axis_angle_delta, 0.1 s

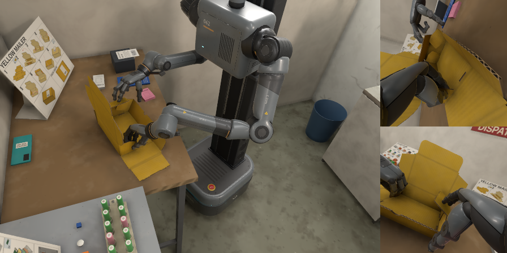R 436 -222 883, 48 21 -85, 88 -13 46, 96, tips 17 -13 122, 28 98 126, 6 107 125, -13 41 66. L 550 -18 832, 50 -13 -86, 9 99 -10, 0, tips 14 -38 122, 24 -51 123, 6 -52 124, -13 -55 120. Base. Camera 908 673 1743, -48 -49 -72, -75 66 5

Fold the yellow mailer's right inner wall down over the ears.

right position: 0.1 0.0 -0.3; rotation: -0.17 0.95 0.26 0.5; thumb: 0.1 0.0 0.0; index: -0.1 -0.4 0.1; middle: 0.0 0.0 0.0; ring: 0.0 0.0 0.0
left position: 0.0 0.1 -1.1; rotation: 0.38 0.92 0.00 1.0; thumb: 0.6 -2.4 -1.1; index: -0.1 1.4 -0.7; middle: 0.0 0.9 -0.5; ring: 0.0 0.2 -0.1
base: 0.0 0.0 0.0
